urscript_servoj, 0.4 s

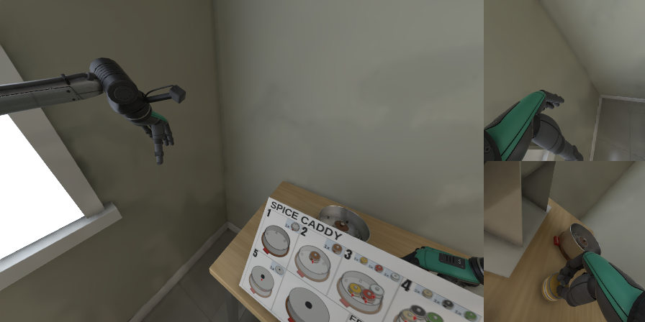R joints 94 119 -123 97 131 -44 -84, 239 -542 925, 4 2 -100, 83 55 4, 6, tips 15 36 124, 24 56 125, 7 58 125, -10 40 63, -21 39 57. L joints 114 45 -99 97 77 -73 55, 554 149 1237, 0 0 -100, -100 0 0, 96, tips 15 12 123, 21 -106 124, 4 -106 125, -13 -107 122, -28 -104 102. Torso joints 382. Base. Camera 98 -14 1463, 84 -13 -53, -15 -99 0
servoj([1.6454, 2.0723, -2.1544, 1.6861, 2.2863, -0.7672, -1.4608]) # right
rq_move(240) # right
set_thumb([0.015, 0.036, 0.124]) # right
set_index([0.024, 0.056, 0.125]) # right
set_middle([0.007, 0.058, 0.125]) # right
set_ring([-0.010, 0.040, 0.063]) # right
set_little([-0.021, 0.039, 0.057]) # right
servoj([1.9888, 0.7783, -1.7194, 1.6960, 1.3495, -1.2783, 0.9637]) # left
rq_move(0) # left
set_thumb([0.015, 0.012, 0.123]) # left
set_index([0.021, -0.106, 0.124]) # left
set_middle([0.004, -0.106, 0.125]) # left
set_ring([-0.013, -0.107, 0.122]) # left
set_little([-0.028, -0.104, 0.102]) # left
set_torso([0.382])
set_base([0.000, 0.000, 0.0000])

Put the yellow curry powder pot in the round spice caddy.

servoj([1.6026, 1.9988, -1.9390, 1.7283, 2.2300, -0.9692, -1.3982]) # right
rq_move(255) # right
set_thumb([0.015, 0.041, 0.122]) # right
set_index([0.024, 0.054, 0.125]) # right
set_middle([0.007, 0.056, 0.125]) # right
set_ring([-0.010, 0.041, 0.061]) # right
set_little([-0.021, 0.040, 0.055]) # right
servoj([1.9879, 0.7761, -1.7198, 1.6931, 1.3495, -1.2776, 0.9630]) # left
set_base([0.000, 0.000, 0.0003])
